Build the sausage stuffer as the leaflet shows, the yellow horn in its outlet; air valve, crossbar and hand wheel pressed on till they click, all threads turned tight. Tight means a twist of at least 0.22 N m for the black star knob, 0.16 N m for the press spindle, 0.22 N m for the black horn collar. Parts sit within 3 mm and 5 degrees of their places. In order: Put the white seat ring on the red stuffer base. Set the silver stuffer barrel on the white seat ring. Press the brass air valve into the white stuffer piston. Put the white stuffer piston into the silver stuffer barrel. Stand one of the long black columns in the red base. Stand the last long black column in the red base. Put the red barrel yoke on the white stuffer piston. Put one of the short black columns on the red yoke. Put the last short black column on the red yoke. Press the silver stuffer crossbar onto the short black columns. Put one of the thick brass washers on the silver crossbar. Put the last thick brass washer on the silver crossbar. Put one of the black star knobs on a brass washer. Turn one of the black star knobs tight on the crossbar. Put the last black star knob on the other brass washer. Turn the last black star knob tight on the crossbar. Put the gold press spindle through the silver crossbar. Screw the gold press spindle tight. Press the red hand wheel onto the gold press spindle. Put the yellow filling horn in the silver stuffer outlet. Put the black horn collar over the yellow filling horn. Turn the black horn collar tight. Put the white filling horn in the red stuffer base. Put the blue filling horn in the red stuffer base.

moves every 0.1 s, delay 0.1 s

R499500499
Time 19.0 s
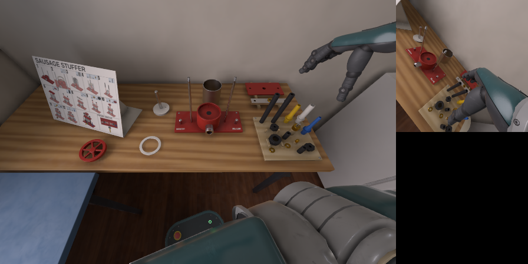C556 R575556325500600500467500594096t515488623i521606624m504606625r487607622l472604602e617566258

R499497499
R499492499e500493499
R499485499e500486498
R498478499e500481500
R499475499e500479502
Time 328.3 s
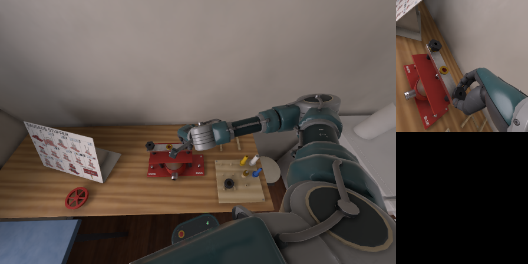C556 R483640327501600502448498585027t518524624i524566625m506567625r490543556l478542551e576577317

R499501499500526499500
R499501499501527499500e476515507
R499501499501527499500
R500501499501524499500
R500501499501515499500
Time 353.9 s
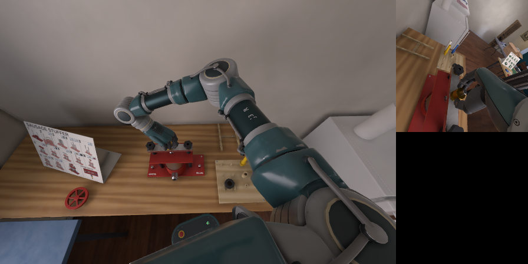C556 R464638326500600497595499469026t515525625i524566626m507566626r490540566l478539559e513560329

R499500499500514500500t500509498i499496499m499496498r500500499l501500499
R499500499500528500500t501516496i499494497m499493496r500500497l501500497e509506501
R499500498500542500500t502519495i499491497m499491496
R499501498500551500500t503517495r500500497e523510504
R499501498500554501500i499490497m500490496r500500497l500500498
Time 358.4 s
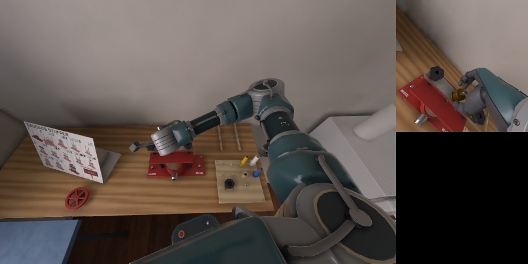C556 R463639326499600499456500590039t515520624i524574625m506574625r490540565l479539558e554569328

R499499499499445500500l500500501e530467497
R499499499499451501500e515462500
R498498500500467502500
R498498500500482501500
R499499499500488501500
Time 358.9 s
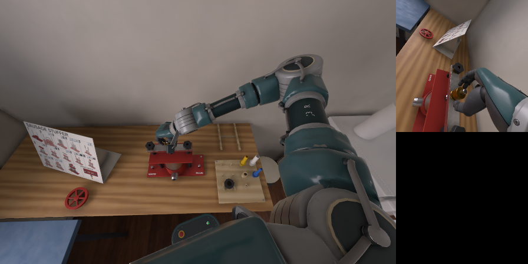C556 R463639326499600499404499530039t515520624i524574625m506574625r490540566l478539559e561554328

R499499499500489501500
R500499498500488500500
R499499498500488500500
R499499498499489500500
R499499498499489499500
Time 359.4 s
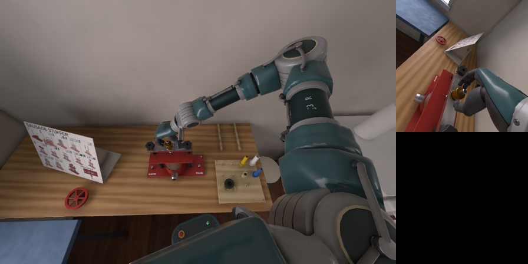C556 R463639326498600499401498510039t515520624i524574625m506574625r490540566l478539559e557547329

R499499499500488499500
R499500499501487500500
R499500498501484500500
R501501495499482500500e526547499
R502500497499481500500
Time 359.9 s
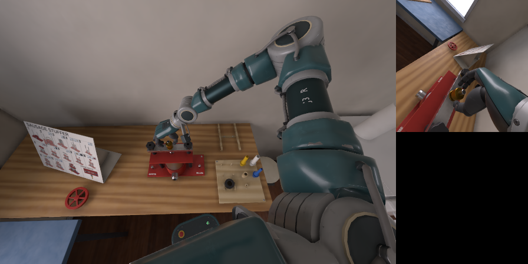C556 R463639326498600499401498486039t515520624i524574625m506574625r490540566l478539559e554542329

R500500497500481500500e511536497
R498500497500481500500e506533497
R499501497500473500500
R500500498500459500500
R499500498500449500500
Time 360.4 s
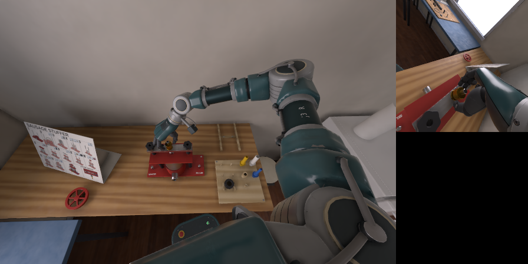C556 R463639326498600498414497449039t515520624i524574625m506574625r490540566l478539559e557561328

R498499498500445500500e454510506
R499499497500444500500
R500498498501444499500e449498502
R500498499501444499500e447492500
R500498500501444499500e449488498
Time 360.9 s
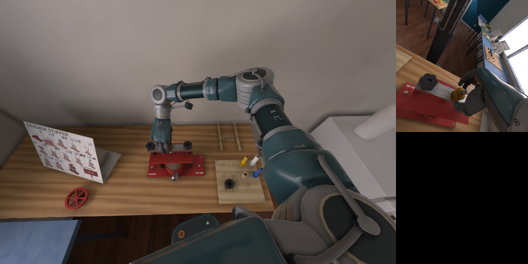C556 R463639325498600497497497400039t515520624i524574625m506574625r490540566l478539559e535566330

R500499500501444499500
R500498500502444499500e465489494
R500499500502449499500t500504500i500495500m500495500
R500499500502458499500e479488496
R500500500501472499500t500504500i500495500m500495500
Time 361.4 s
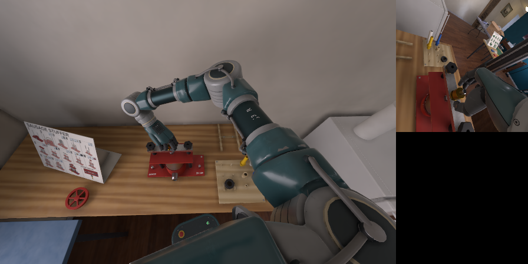C556 R464640326499600497584499445038t515520624i524573625m506573625r490540566l478539559e515561329

R500499500501488500500t500503500i500495500m500495500
Rt500503500i500495500m500495500
R500500500501500500500t500503500i500495500m500495500
R499500499500507500500t500504500i500495500m500495500
R499500498500520500500t500502499i499498499m500498499
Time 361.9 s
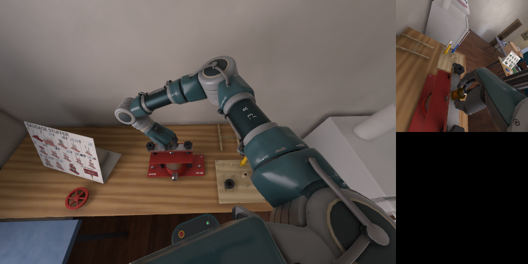C556 R464639326500600498595500468026t515525624i524565626m506566626r490540566l478539559e512559329

R499500498500535500500t501509498i499495498m500495497r500501498l500500498
R499501498500547500500t502515496i498493497m500493496r500500497l501500497e517509504
R499501498500554500500t502514497i499493498m500493497
R499500498500555500500r500500497l501501497e534508505
R499501498500555500500t502514497i499492498m500493498r500500497
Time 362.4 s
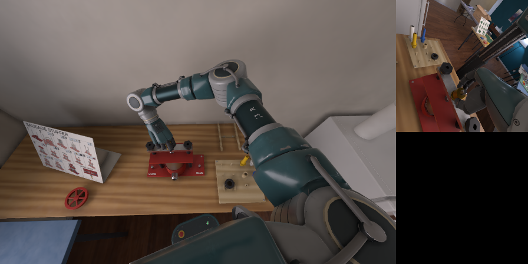C556 R464639326500600498552499415023t515527624i524564625m506565625r490540563l479539557e521562330

R499502498500555500500t502515496i498492498l500501498e545504502
R499502498500556501500r500500497l500500498
R499502499500556501500m500493497l500500498e551498497
R499502499500555500500
R499503500501555500500r499501498l500501498e541488494
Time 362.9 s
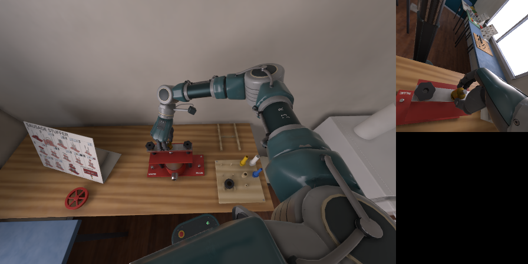C556 R463639326499600498452497412023t515527624i524564625m506564625r491540559l479540553e545563330

R499503500501547501500
R499502500501533501500
R499502500500523500500r500501499l500501499e504479500
R498502500501519500500
R498502501502519500500
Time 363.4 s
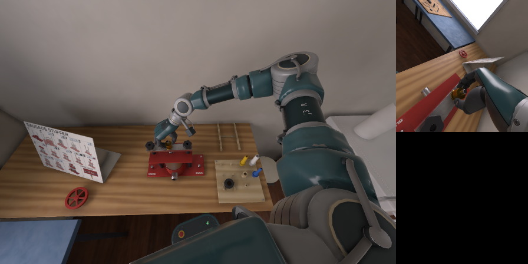C556 R462639326498600497405497469023t516527624i524564625m506564625r490541557l478541552e557554329

R499501501502519500500m499494498r500501499
R499501501501518500500e493480500
R499502500501516500500
R499502500501516500500
R499502500501516500500t499516496m500496499r500501499
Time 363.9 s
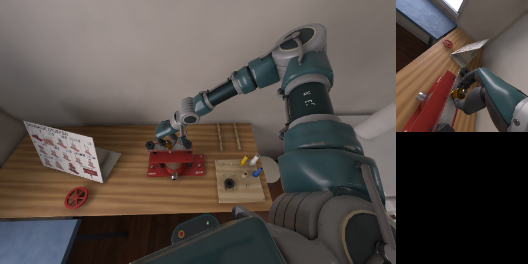C556 R463638326498600498400498503022t516526624i524563625m506563624r490542556l478542551e555543329

R499502501501516499500
R499502501501516499500
R499502501502519499500
R500503500502532499500
R500503501501545499500e493537497
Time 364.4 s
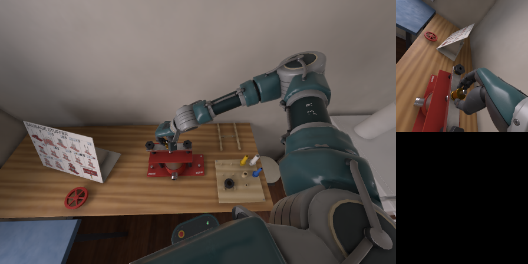C556 R462638326498600498406499534023t514526624i523563625m506563625r490543556l478542551e561556328

R500502501501553500500
R499502501502556500500e465531503
R500501500502556499500t503517496i499494498
R500501500502555498500e452527500
R500501499502548498500
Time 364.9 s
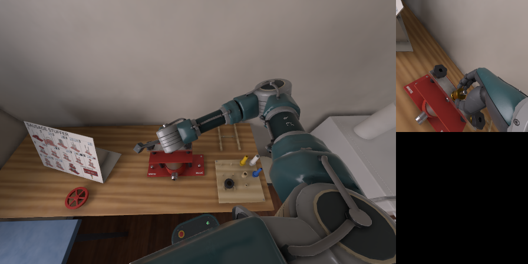C556 R463639327498600498483502598023t513526624i523563625m505564625r490543556l478542551e544577328

R500501499501538498500t503513497i499495499
R500501499501522499500t501505499i500498499m500498499
Rt500499500i499500500m500500499
Rt500498500i500501500m500501500
Rt500498500i500502500m500502500
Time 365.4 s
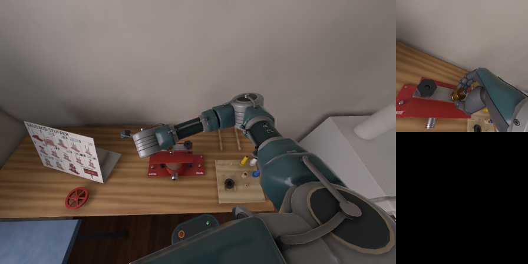C556 R463640327498600499529501596024t513525624i524564625m505564625r490543556l478542551e536584326

Rt501498500i500503500m500503501
R499499498t501496500i500506500m500506500r500499501l500500501
Rt502495500i500508500m500508500r500498504l500498504
R499499498500494500500t501497500r500497505l500499503
R499500499500481500500t501500500m501504500r500499506l501498505e514486505
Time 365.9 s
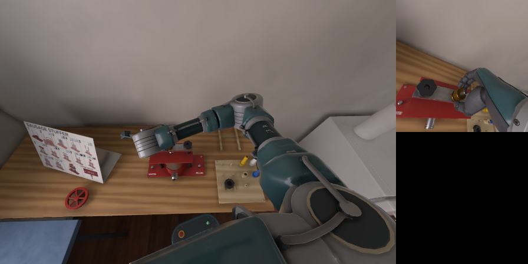C556 R463640327499600499527501596037t514519624i523571625m505572625r490541558l478541553e537583326

R500500500500466500500l500500503
R500500500500454500500r500500502l500500503
R499500499500447500500r500500502l500500502e545473501
R499499499500444500500r500500502
R499499499500444500500e539471496
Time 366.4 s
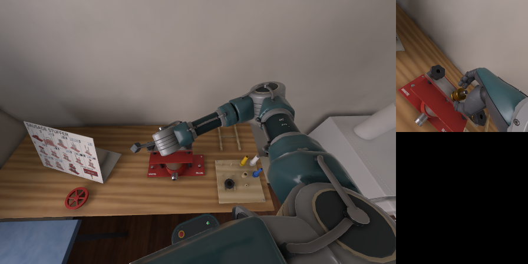C556 R463640327499600499463500593039t515520624i524573625m506574625r490540563l478540557e551574327

R499500499499445500500r500500502l501500501e526467498
R499499499499453501500e511464501
R498498500500468502500
R499498500500480501500l500499501
R500499499500485500500
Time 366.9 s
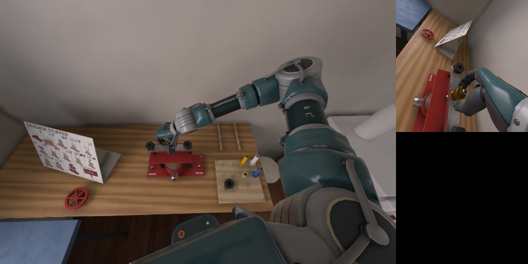C556 R462640326499600499405499530039t515520624i524573625m506574625r490541566l479540559e561557327

R499499499500486500500
R499500498500486501500e483473504
R499499499500486500500e480470503
R499499498500486500500
R499500499500486500500e491491501
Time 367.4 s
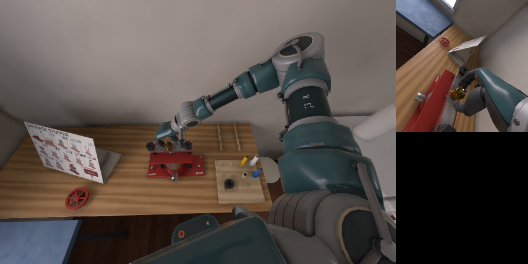C556 R463640326498600499400498503039t515520624i524573625m506574625r490540566l479539560e555544329

R499499498500484500500
R500501496499482499500
R501501496499481500500
R500500497500481500500e510538497
R499500497500481500500
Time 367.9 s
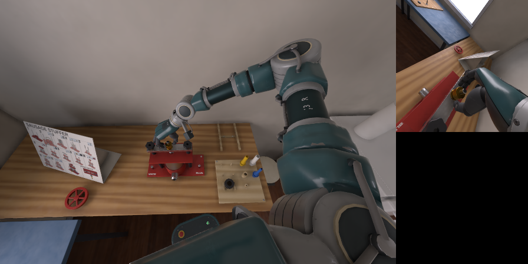C556 R463640326498600498404498473039t515520624i524573625m506574625r490540566l479539560e556551329

R499500497500473500500e496533498
R499499497500458500500
R500500498500448500500
R499499498500444500500e454509506
R499499498500444500500
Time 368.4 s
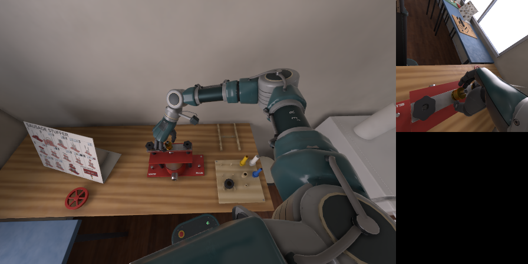C556 R463640326498600498448497415039t515520624i524573625m506574625r490540566l479539560e545567330

R500498498501444499500e446498503
R501499498501444499500e448493500
R500498499501444499500e450487498
R500499500501444499500
R500499501502445499500e464489495
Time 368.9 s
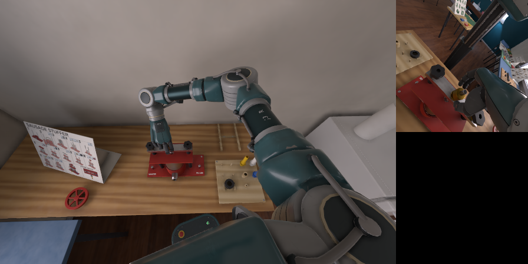C556 R463640325498600497538498408039t515520624i524573625m506574625r490540566l479539560e525565330

R500499501502450499500t500504500i500496500m500495500
R500498500502458499500
R500499500501471499500t500504500
R500500500501487500500t500503500i500497500m500495500
R500500500501497500500t500503500i500497500
